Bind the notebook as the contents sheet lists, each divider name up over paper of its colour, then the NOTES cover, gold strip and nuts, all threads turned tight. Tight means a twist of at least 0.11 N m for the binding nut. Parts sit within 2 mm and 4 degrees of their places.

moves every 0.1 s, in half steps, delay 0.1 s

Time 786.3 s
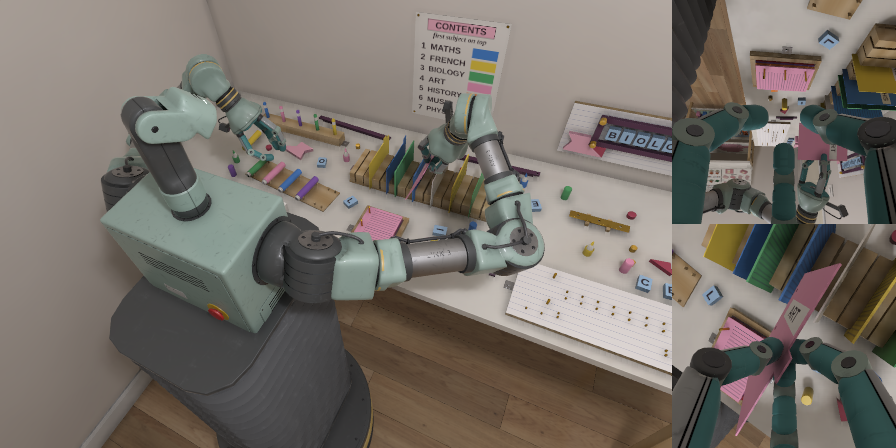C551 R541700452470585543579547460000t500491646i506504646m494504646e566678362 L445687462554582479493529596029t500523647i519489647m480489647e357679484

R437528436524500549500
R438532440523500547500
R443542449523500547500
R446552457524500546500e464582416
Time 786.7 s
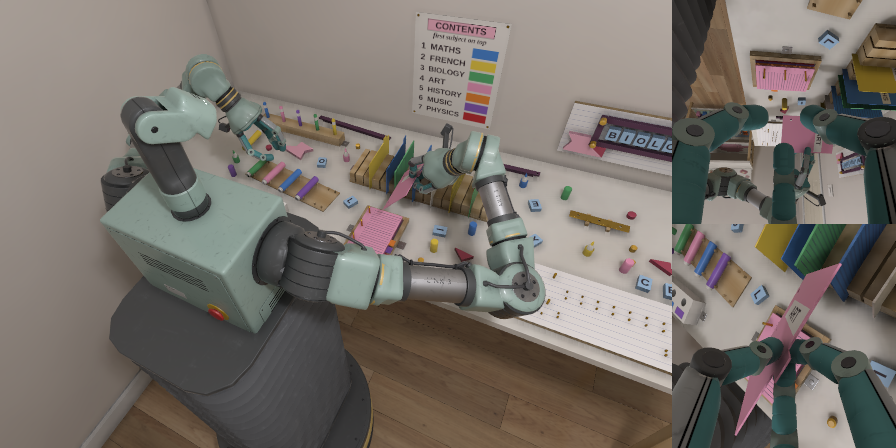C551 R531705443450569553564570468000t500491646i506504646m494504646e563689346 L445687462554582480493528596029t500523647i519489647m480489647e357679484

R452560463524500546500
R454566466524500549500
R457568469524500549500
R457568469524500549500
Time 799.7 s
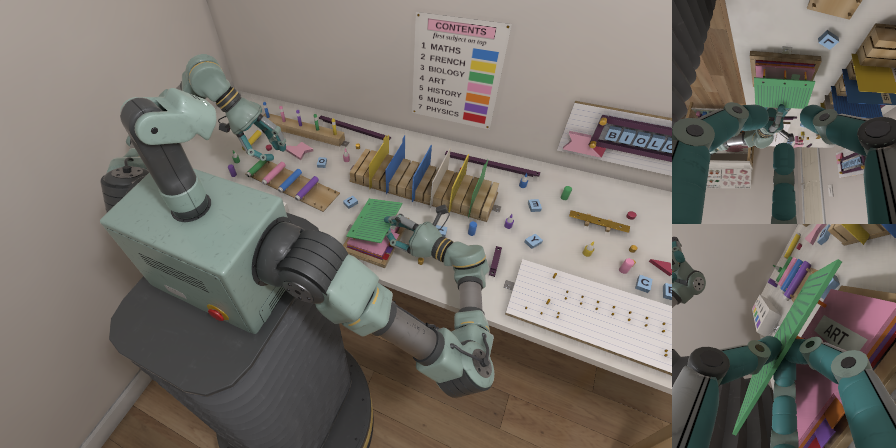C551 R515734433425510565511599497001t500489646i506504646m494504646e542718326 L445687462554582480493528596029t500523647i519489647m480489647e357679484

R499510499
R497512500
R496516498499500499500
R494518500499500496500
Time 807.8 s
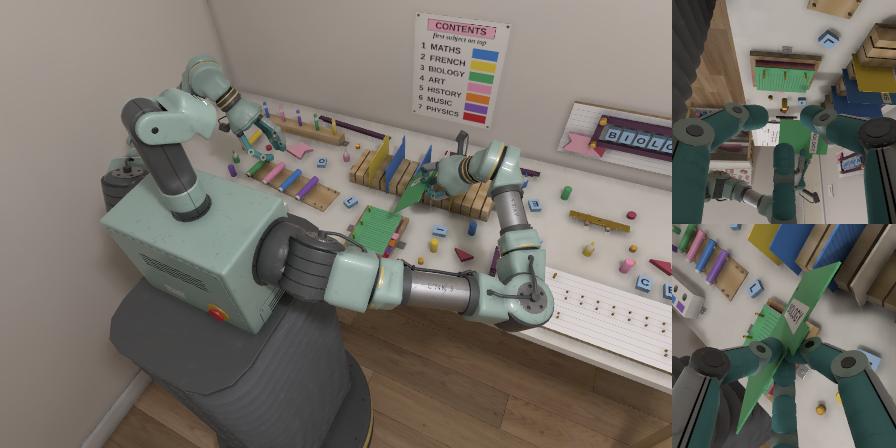C551 R537706439448566554562573470000t500491646i506504646m494504646e564688338 L445687462554582480493528596029t500523647i519489647m480489647e357679484

R433564478523500547500e453588448
R434566477524500549500
R436568478526500547500
R436568478524500546500
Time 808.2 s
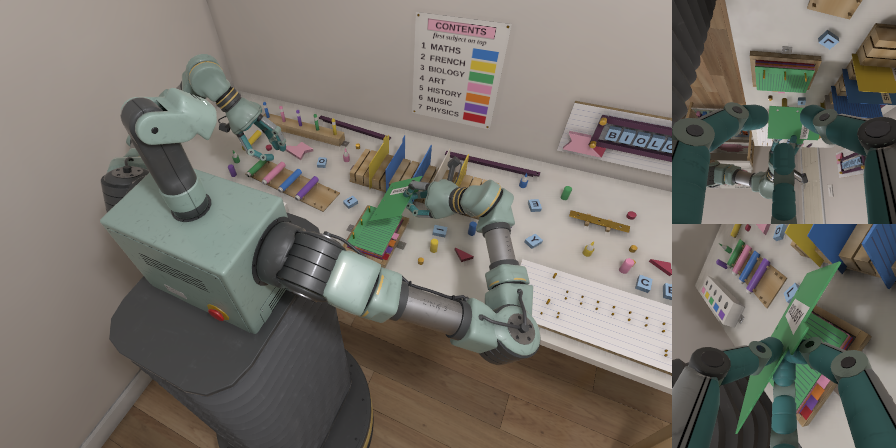C551 R526715436434544560541589481000t500491646i506504646m494504646e556701330 L445687462554582479493529596029t500523647i519489647m480489647e357679484

R437568480523500544500
R447566484519500537500
R459562489513500529500
R473556492508500517500
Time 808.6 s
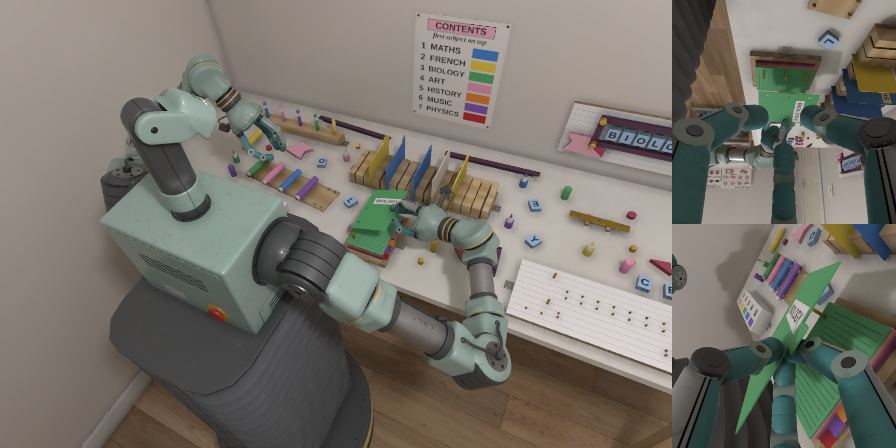C551 R517725434426521564520598492000t500491646i506504646m494504646e545715326 L445687462554582480493528596029t500523647i519489647m480489647e357679484

R485546495
R492530497
hold
hold
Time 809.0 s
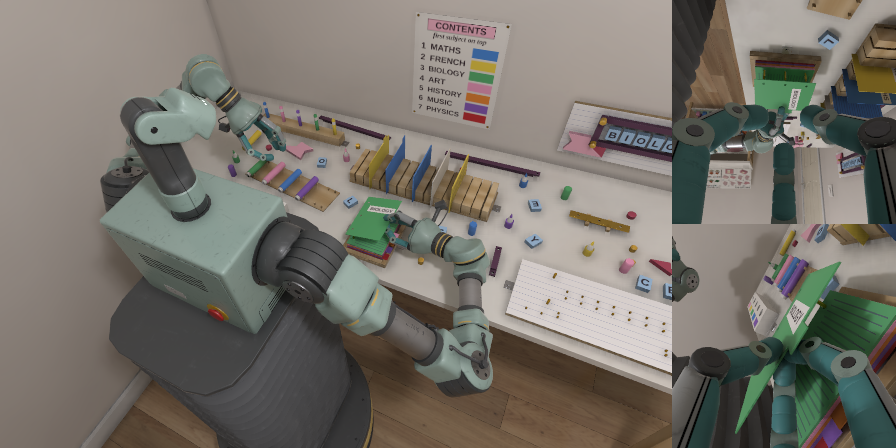C551 R515732433425515565515599494000t500491646i506504646m494504646e542719327 L445687462554582480493528596029t500523647i519489647m480489647e357679484

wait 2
R499498499
hold
R501502499
R504506499501498501500
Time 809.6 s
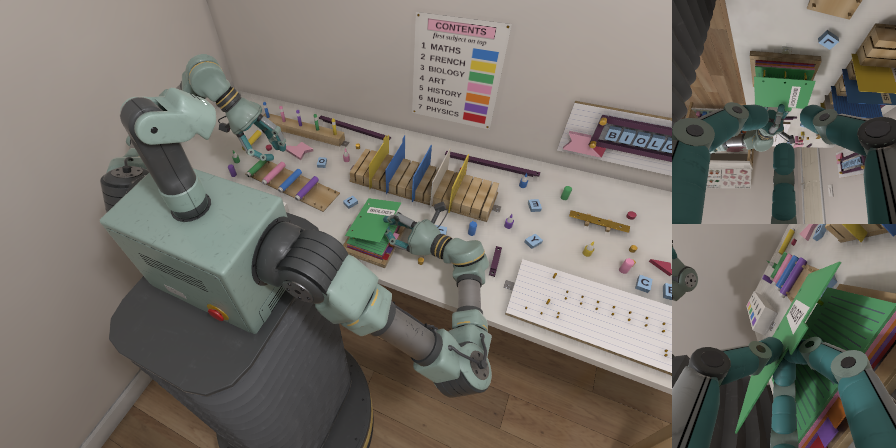C551 R515733433425515565515599494000t500491646i506504646m494504646e542719327 L445687462554582480493528596029t500523647i519489647m480489647e357679484

R504510499
R503510497
R500510497
R499512499
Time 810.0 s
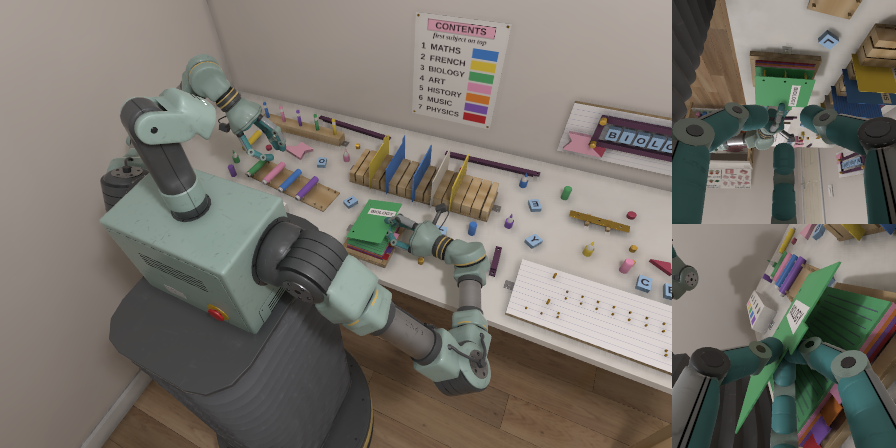C551 R516735433425514564514599495000t500491646i506504646m494504646e541719327 L445687462554582480493528596029t500523647i519489647m480489647e357679484

R496516498499500499500
R496518498497500497500
R497514500
hold
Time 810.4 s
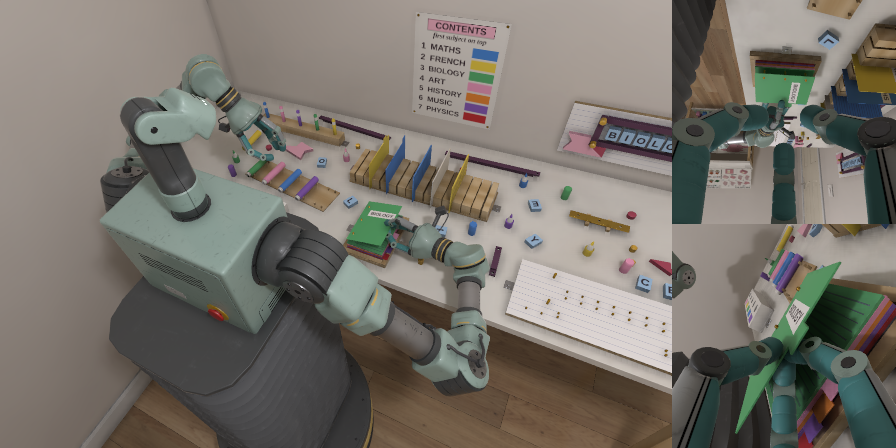C551 R515737433425515564515599494000t500491646i506504646m494504646e541720328 L445687462554582480493528596029t500523647i519489647m480489647e357679484

hold
hold
hold
Rt500506497i493495496m507496496
Rt500502499i498498499m502498499
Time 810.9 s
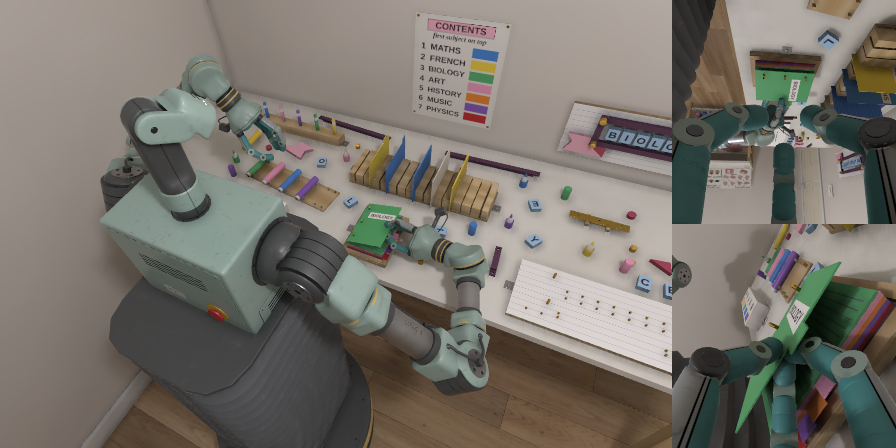C551 R515738433425516564515599494000t500491646i506504646m494504646e541720328 L445687462554582480493528596029t500523647i519489647m480489647e357679484

Rt500499500i501500500m499500500
Rt500498500i502501500m498501500
Rt500497500i503502500m497502500
Rt500496500i504502500m496502500
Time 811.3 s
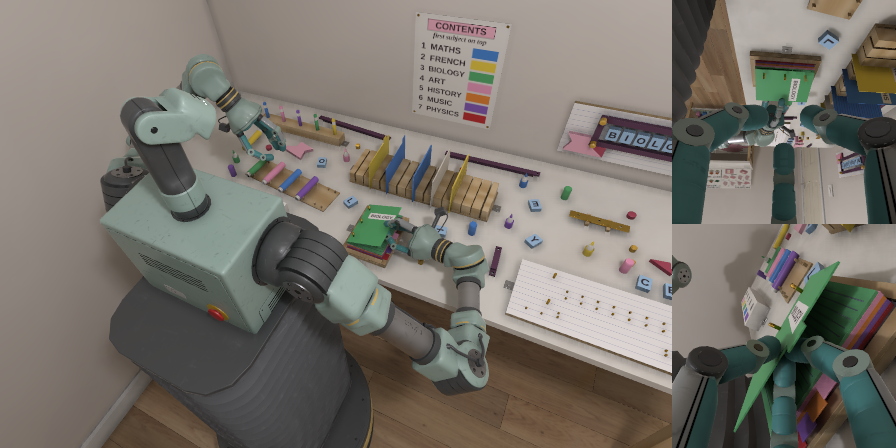C551 R515738433425516564515599494005t500488646i508505646m492505646e541720328 L445687462554582480493528596029t500523647i519489647m480489647e357679484

hold
Rt500499500
hold
hold
R500496497
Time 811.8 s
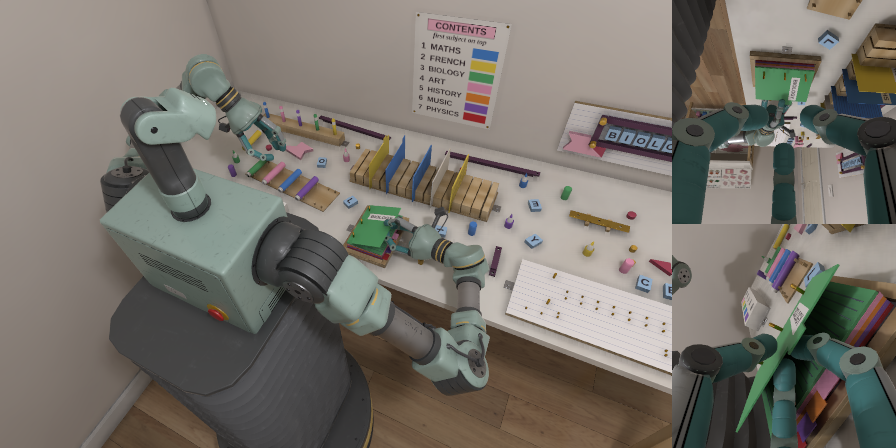C551 R515738433425516564515599494011t500485646i511507646m489507646e541720328 L445687462554582480493528596029t500523647i519489647m480489647e357679484

R513492490499500496500
R529486484496500493500
R546476476493500487500
R555462470491500481500
R553438475487500471500
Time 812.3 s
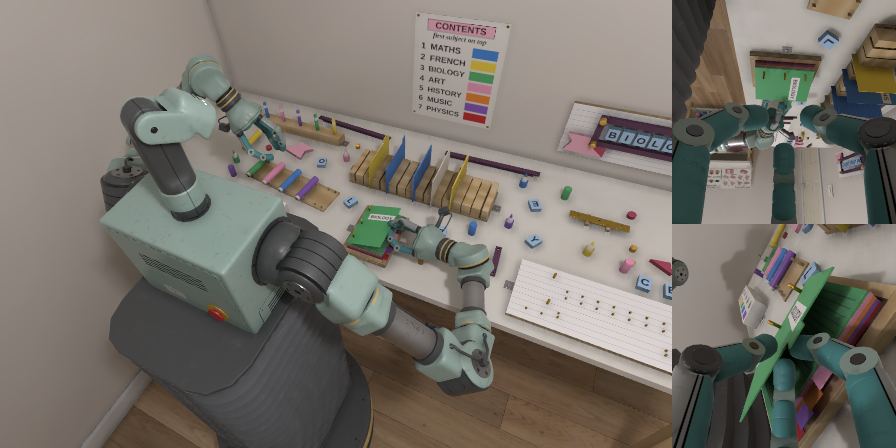C551 R520737431426520564519598491011t500485646i511507646m489507646e545715326 L445687462554582480493528596029t500523647i519489647m480489647e357679484

R547416483483500464500
R544414500479500457500i502501500m499501500
R545422518479500454500t500499500
R547438532477500453500i502501500m498501500
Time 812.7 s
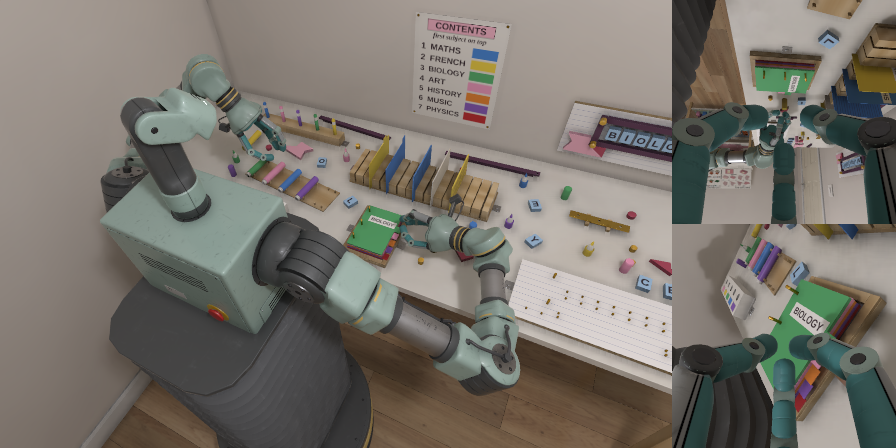C551 R528726429431539561537591483012t500485646i512507646m488507646e555700325 L445687462554582480493528596029t500523647i519489647m480489647e357679484

R550448541477500453500
R551452545477502453500
R551454548477502453500
R551456548477502453500
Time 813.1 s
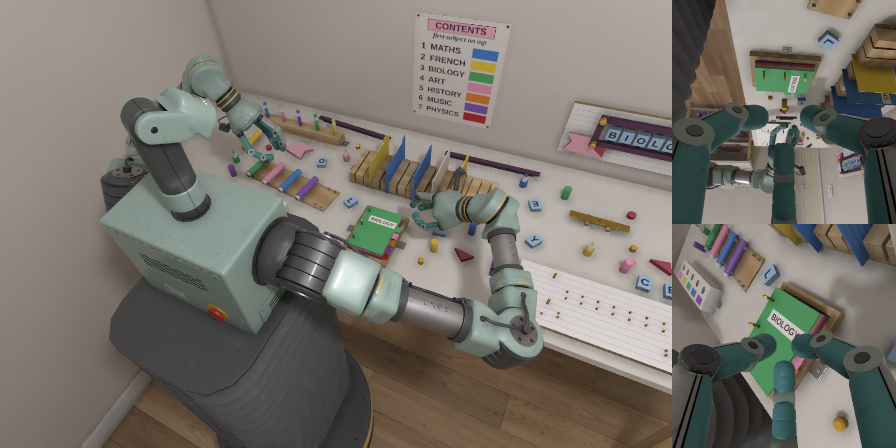C551 R536719435443562554558577472015t500484646i513508646m487508646e562690335 L445687462554582480493528596029t500523647i519489647m480489647e357679484

R551456548477502453500
R552460552477502453500
R555466558479502451500
R557476570479502451500
